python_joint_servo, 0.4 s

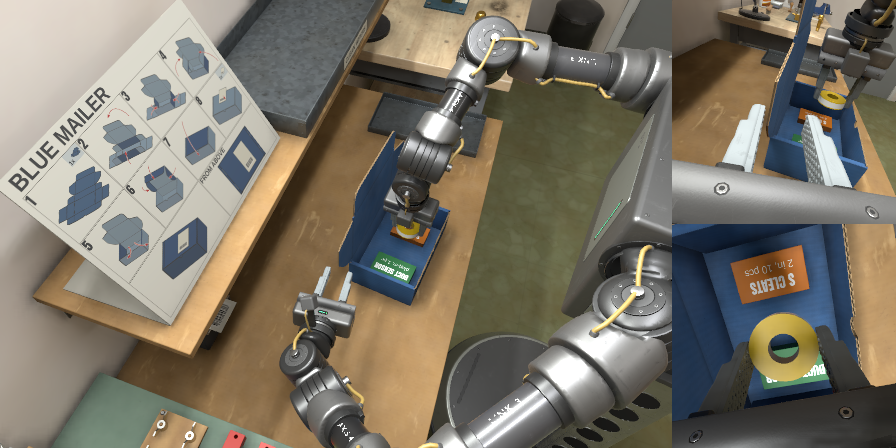R joints 97 -13 -117 84 -72 11 93, 468 15 120, 1 -18 -98, -100 -7 0, 55. L joints 63 64 -99 95 7 42 62, 524 251 190, 24 -96 -14, -97 -24 -1, 34. Torso joints 765. Base. Camera 269 705 1073, 29 -52 -80, -87 -50 0
right.servo_j([1.702, -0.232, -2.048, 1.473, -1.256, 0.186, 1.617])
right.gripper.move(0.055)
left.servo_j([1.103, 1.110, -1.725, 1.661, 0.122, 0.737, 1.081])
left.gripper.move(0.034)
torso.move(0.765)
base.move(0.000, 0.000, 0.000)

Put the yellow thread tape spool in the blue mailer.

right.servo_j([1.651, -0.241, -2.080, 1.436, -1.232, 0.153, 1.599])
right.gripper.move(0.052)
left.servo_j([1.103, 1.108, -1.725, 1.659, 0.121, 0.736, 1.081])
